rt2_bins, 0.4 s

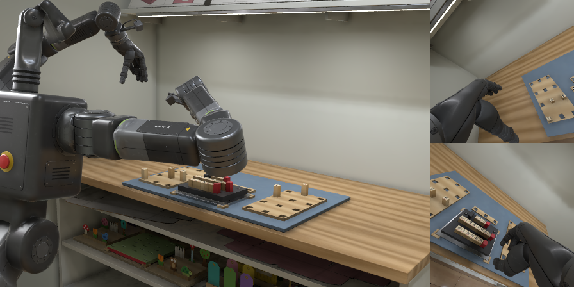R 379 -366 149, 2 0 -100, 97 -25 2, 17, tips 15 24 124, 15 70 126, 6 44 74, -10 40 66, -22 39 59. L 514 17 345, 0 0 -100, -100 0 0, 96, tips 15 12 123, 21 -106 124, 4 -106 125, -13 -107 122, -28 -104 102. Base. Camera -835 -1013 466, 87 46 -19, 48 -88 2

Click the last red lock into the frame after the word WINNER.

0 113 123 140 128 128 128 210 128 128 128 128 128 128 128 128 128 128 128 128 128 128 128 128 128 128 128 128 128 0 128 128 128 128 128 128 128 128 128 128 128 128 128 128 128 128 128 128
